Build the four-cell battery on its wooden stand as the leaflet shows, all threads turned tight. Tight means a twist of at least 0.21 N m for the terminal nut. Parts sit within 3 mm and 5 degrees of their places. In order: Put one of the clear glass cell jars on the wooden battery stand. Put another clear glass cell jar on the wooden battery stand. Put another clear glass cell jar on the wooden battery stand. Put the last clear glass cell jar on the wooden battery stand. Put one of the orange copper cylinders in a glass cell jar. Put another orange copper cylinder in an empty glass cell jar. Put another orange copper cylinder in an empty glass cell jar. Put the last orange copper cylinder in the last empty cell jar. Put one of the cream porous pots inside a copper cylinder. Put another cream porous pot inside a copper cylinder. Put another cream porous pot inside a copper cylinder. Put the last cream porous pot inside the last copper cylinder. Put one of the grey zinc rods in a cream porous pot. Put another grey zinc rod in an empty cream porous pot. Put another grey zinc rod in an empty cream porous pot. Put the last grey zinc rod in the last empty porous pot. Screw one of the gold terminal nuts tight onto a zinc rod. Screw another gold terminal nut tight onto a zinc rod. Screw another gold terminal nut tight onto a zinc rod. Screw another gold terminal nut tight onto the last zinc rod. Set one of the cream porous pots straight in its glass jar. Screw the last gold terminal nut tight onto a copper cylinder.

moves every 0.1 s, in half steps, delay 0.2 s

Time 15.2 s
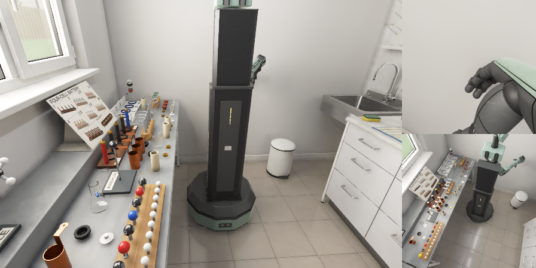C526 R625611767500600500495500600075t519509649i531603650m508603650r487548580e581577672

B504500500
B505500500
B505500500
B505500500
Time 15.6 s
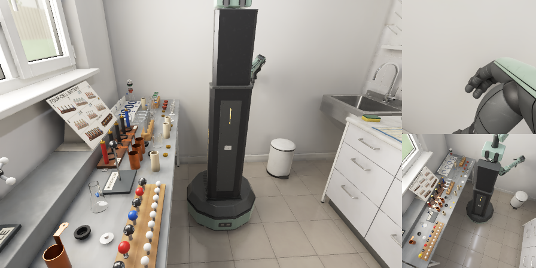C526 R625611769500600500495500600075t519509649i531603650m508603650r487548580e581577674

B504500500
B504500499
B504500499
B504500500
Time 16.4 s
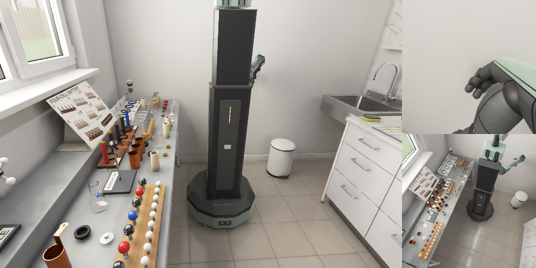C526 R625611772500600500495500600075t519509649i531603650m508603650r487548580e581577677

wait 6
Rm500501500
hold
hold
hold
hold
Rm501501500
hold
hold
hold
Rm500501500
R497500500
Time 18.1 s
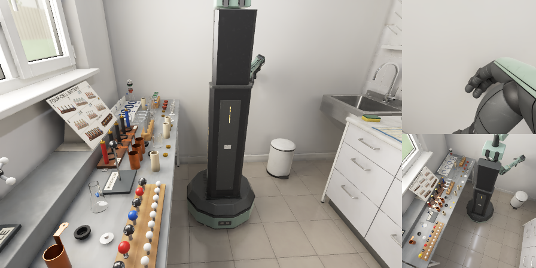C526 R625611772500600500495500600075t519509649i531603650m509604650r487548580e581577677

R489500494500498500500
R473500487
R451502476500496500500m499500500
R431502467500492500500
R414502459500490500500m500499500
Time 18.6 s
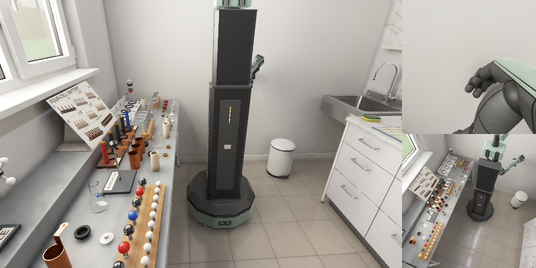C526 R619611769500600500493500600076t519509649i531603650m508604650r487548580e577581673

R405502453500490500500
R403504450499490501500
R401504449499488501500
R401504449499488501500
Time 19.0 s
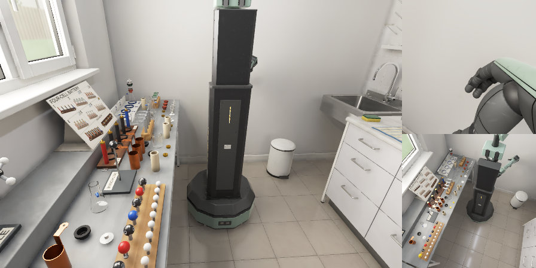C526 R599612759501600501486499599075t519509649i531603650m508604650r487548580e565588663

R403504447499490501500
R403504447499490501500
R403504447499488501500
R404504446499488501500
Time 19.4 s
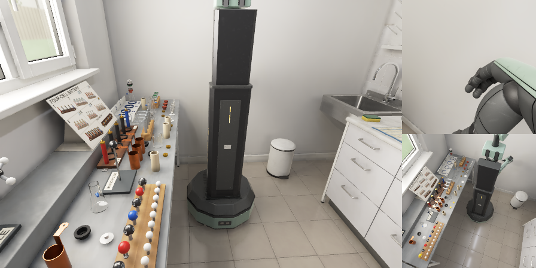C526 R578613747501600501478499597075t519509649i531603650m508604650r487548580e554593649

R407504446499490501500
R405504445499490501500
R405504445499488501500
R405502445500488503500
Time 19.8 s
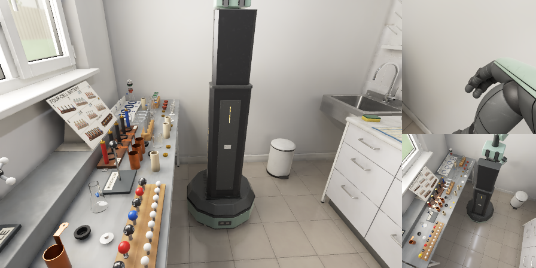C526 R556613735501600500470500595075t519509649i531603650m508604650r487548580e546595635

R407504443500490503500
R408504442499490501500
R407504440499488501500
R411504442500488503500
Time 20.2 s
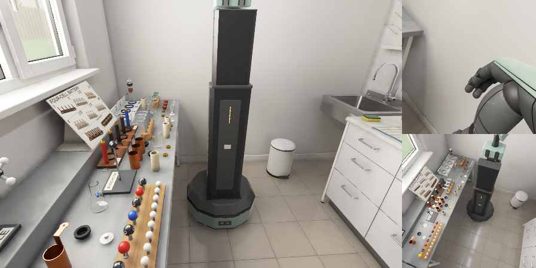C526 R536614722501600500462500593075t519509649i531603650m508604650r487548580e544595619

R438502460500492503500
R475500483
hold
hold
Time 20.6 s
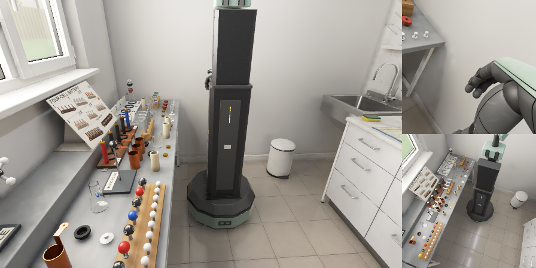C526 R522614713501600501457500590075t519509649i531603650m508604650r487548580e547593610

hold
R499500501
R489500503
R476500504499498501500
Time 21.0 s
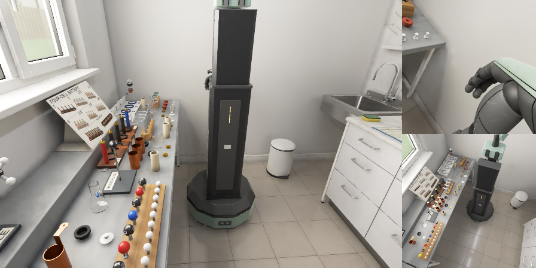C526 R522614714500600500457500590075t519509649i531603650m508604650r487548580e547593611

R455500506499494501500
R434500507500492500500
R414500510500490500500
R402498512500488500500
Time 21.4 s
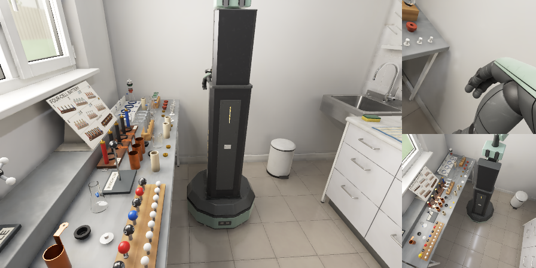C526 R513614715500600500454500589075t519509649i531603650m508604650r487548580e549594615

R397498512500488500500
R395498508500488503500
R398498494500488503500
R401500477500488503500
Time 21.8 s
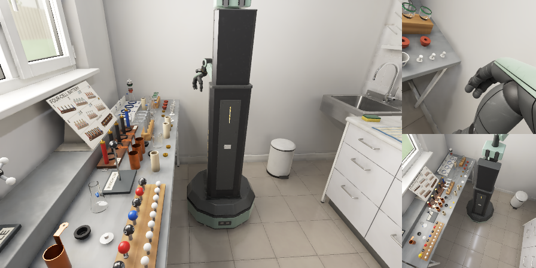C526 R490614717501600500446501584075t519509649i531603650m508604650r487548580e547595627

R407500457500490503500
R415500443501490501500
R424500432500490500500
R427500426499492501500
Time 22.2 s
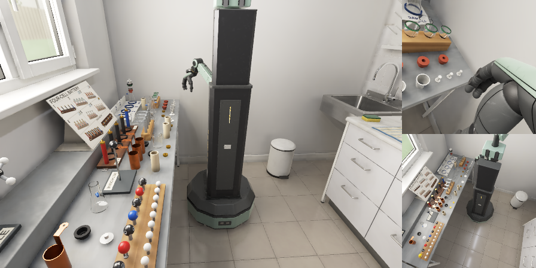C526 R470614709501600500439500579075t519509649i531603650m508604650r487548580e544595632

R428502425500492503500
R428502425499490501500
R428500425499490501500
R428500425499492501500
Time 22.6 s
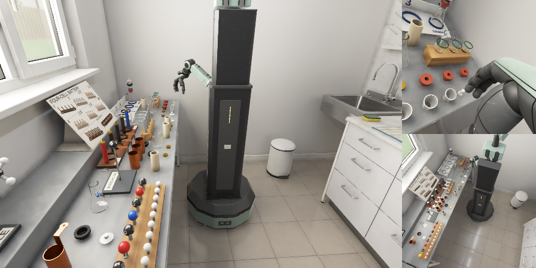C526 R453614692501600501434500575075t519509649i531603650m508604650r487548580e543595633

R428502425499492501500
R430502423499492501500
R434502422499492501500
R437502419499490501500
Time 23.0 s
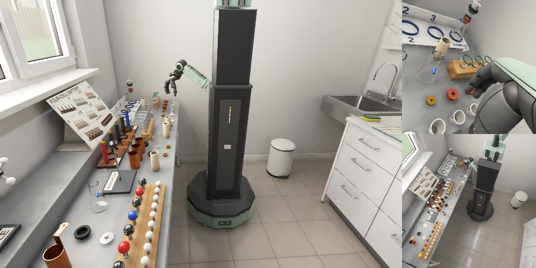C526 R437615675501600501430500571075t519509649i531603650m508604650r487548580e536595634

R444504415499490501500
R449506412499492501500
R452506409499492501500
R455508407497492500500
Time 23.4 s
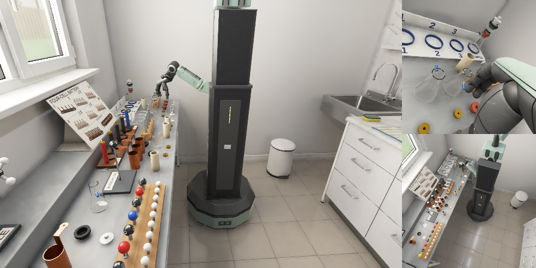C526 R424616656500600501425500567075t519509649i531603650m508604650r487548580e528594633

R456508405497492500500
R459508408499492501500
R463508415499492501500
R466512426499494501500
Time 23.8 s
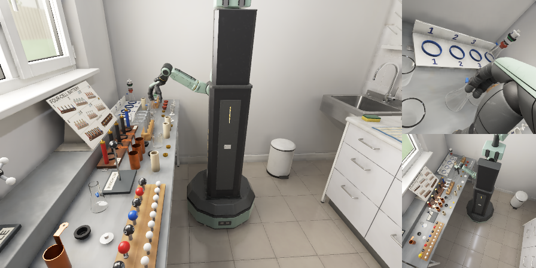C526 R415617636500600500422500562075t519509649i531603650m508604650r487548580e521592629

R475526446499496501500
R483538463
R490536476
R494526486
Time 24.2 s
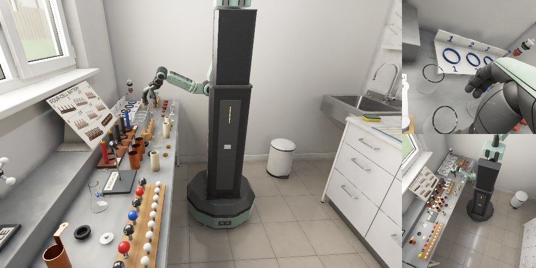C526 R409623623500600500420500560075t519509649i531603650m508604650r487548580e516591625

R497512494
hold
hold
R501500501
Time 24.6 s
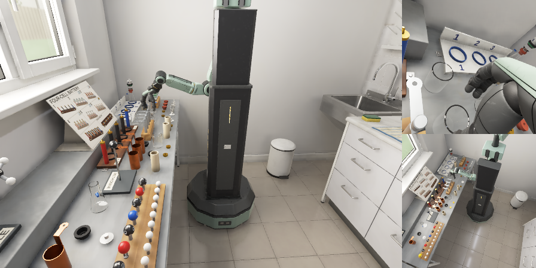C526 R408626621500600500420500560075t519509649i531603650m508604650r487548580e516591625

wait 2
R501506499
R503514500501498499500
R504528501
R506538503
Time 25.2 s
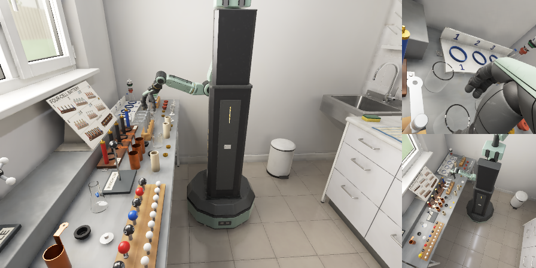C526 R408628621500600500419500559075t519509649i531603650m508604650r487548580e517591625

R506540503
R503536500500500500500t500501500i500499500m500498500
R500526500t500504500i500496500m500495500
R500518500t500505500m500495500
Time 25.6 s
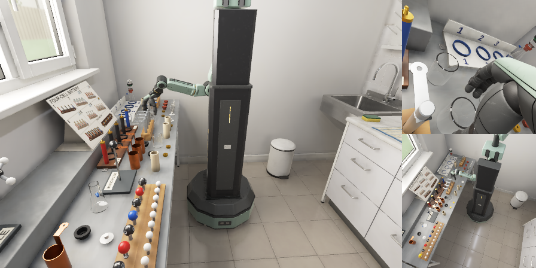C526 R409636621501600500419500559075t519509649i531603650m508603650r487548580e519592626

Ri500496500m500495500
Rt500504500i500495500m500495500
Rt500504500m500495500
Rt500504500i500495500m500495500
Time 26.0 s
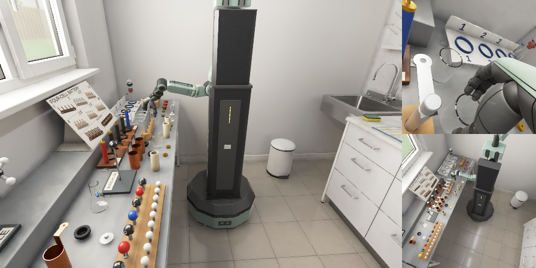C526 R409639621501600500419500559064t519514649i530598650m508596650r487548580e519592626

Rt500504500i500495500m500495500
Rt500504500i500495500m500495500
Rt500504500i500495500m500498500
Rt500499500i500494500m500500499
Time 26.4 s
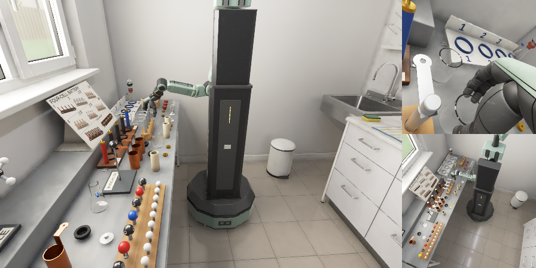C526 R409639621500600500419500559054t520518649i531591650m508591650r487548580e519592626

Rt500508499i500496499m500496499r500500499
Rt501518498i499493499m500491498r500500496
R500498500t502525495i499491498m499489497
R499488499500498500500i499490498r500500496
R494474494500496500500t502524495i499487498m500487497r500500497
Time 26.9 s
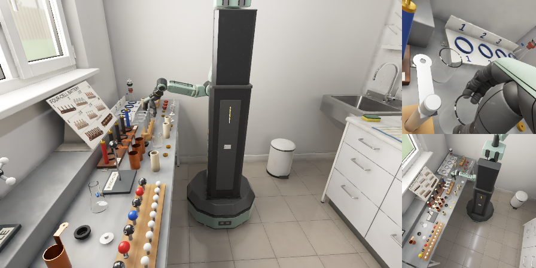C526 R409639621501600500419500559051t519519649i531590650m508589650r487549577e519592626

R487450490500492500500m500487497r500500497
R480428486500488500500r500501497
R473412479500486500500
R469404474500482497500r500501497
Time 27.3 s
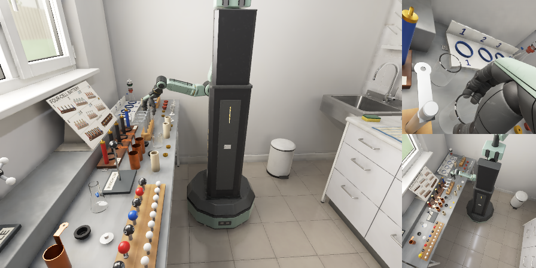C526 R407631619500600500416500555050t520520648i531590650m508589650r487549573e516591625

R468400470500480497500
R466402469500478500500r500501497
R459416456500470500500
R449432440500462500500
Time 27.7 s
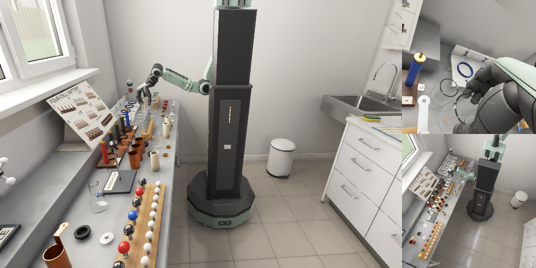C526 R400610614501600501410501543050t520520648i531589650m508589650r487550570e504586622

R444450426500456500500t501524496r500501499
R442464416497450500500
R448478408497446500500
R455486404499446501500
